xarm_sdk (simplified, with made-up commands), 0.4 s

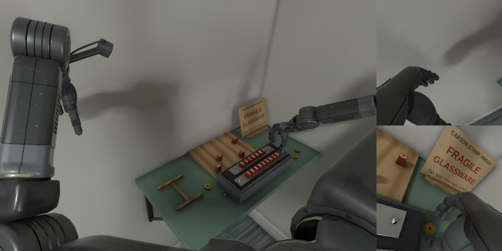R 435 -487 41, 0 0 -100, 96 -28 0, 37, tips 15 21 125, 24 72 125, 6 73 125, -10 40 66, -21 40 60. L 556 287 413, 0 0 -100, -100 0 0, 96, tips 15 12 123, 21 -106 124, 4 -106 125, -13 -107 122, -28 -104 102. Base. Camera 18 349 704, 66 -51 -56, -61 -79 0
right.set_servo_cartesian([435.1, -487.2, 41.4, -179.7, -0.1, 73.6])
right.set_gripper_position(328)
right.move_thumb(15.2, 20.5, 124.7)
right.move_index(23.8, 72.3, 125.2)
right.move_middle(6.3, 72.8, 125.5)
right.move_ring(-10.0, 40.1, 66.3)
right.move_little(-21.1, 39.5, 59.6)
left.set_servo_cartesian([555.7, 286.6, 413.4, -179.9, -0.1, -90.0])
left.set_gripper_position(850)
left.move_thumb(15.1, 12.0, 123.1)
left.move_index(21.1, -105.7, 124.2)
left.move_middle(4.0, -106.2, 125.3)
left.move_ring(-12.5, -106.9, 121.5)
left.move_little(-28.1, -104.4, 102.2)
base.move(0.0, 0.0, 0.0)

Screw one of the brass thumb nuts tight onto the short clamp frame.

right.set_servo_cartesian([435.2, -485.9, 24.4, -179.8, 0.0, 73.5])
right.set_gripper_position(317)
right.move_thumb(14.5, 21.1, 124.8)
right.move_index(23.8, 72.8, 125.4)
right.move_middle(6.3, 71.8, 125.5)
right.move_ring(-10.0, 40.1, 66.4)
right.move_little(-20.8, 39.6, 59.7)
left.set_servo_cartesian([555.7, 286.5, 413.8, -180.0, -0.1, -90.0])
base.move(0.0, -0.1, 0.0)
